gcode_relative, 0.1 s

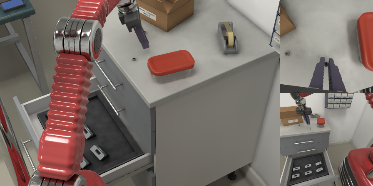R 483 558 474, 29 -8 -95, -28 -96 -1, 11. Camera 25 -637 1506, 24 66 -71, 93 -37 -3

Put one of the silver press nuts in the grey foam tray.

G91 G1 X-20.8 Y0.0 Z1.6 A0.0 B0.0 C0.0 S0.5
